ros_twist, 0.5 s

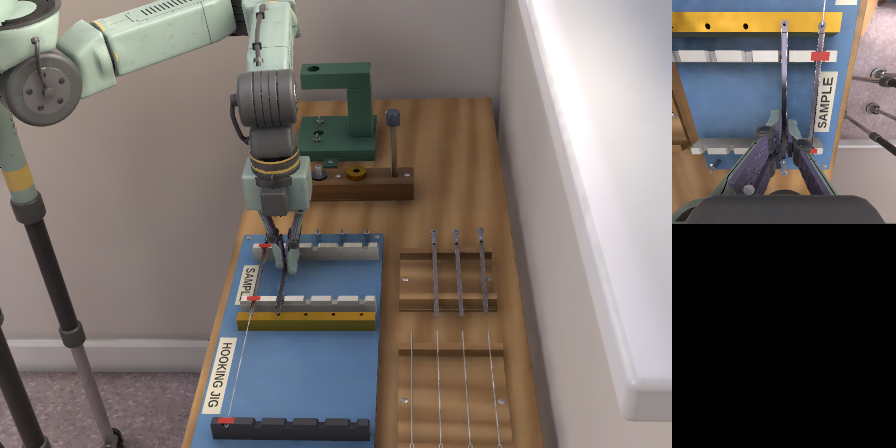R 568 -179 33, 0 0 -100, -99 11 0, 4. Camera 645 -1151 785, 0 81 -59, 100 -4 -6

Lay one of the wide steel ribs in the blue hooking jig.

twist: {linear: {x: 0.000, y: 0.000, z: -0.005}, angular: {x: 0.00, y: 0.00, z: 0.00}}
gripper: {position: 0.018}
